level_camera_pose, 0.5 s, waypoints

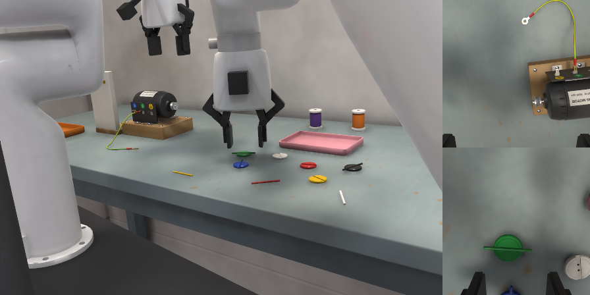R 27 202 776, 0 100 0, 99 0 -16, 50. L -116 51 962, 0 100 0, -70 0 71, 89. Camera 1049, -2 28 96, 100 8 0
R507550444500600500599500484050 L471513490500600500430500571089

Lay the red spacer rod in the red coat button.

R512550416500600500600500502050
